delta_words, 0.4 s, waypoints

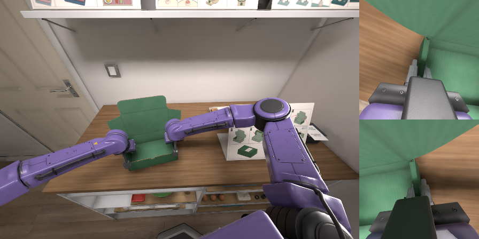R -38 570 424, -10 92 39, 96 -1 26, 13. L -269 567 359, -12 92 38, 97 1 26, 13. Base. Head -18 43. Camera 607, 0 68 73, 100 0 0

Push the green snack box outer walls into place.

R right 64 down 13 away 48 ccw 7 close 13 L right 72 down 11 away 19 ccw 8 close 13 B500500500
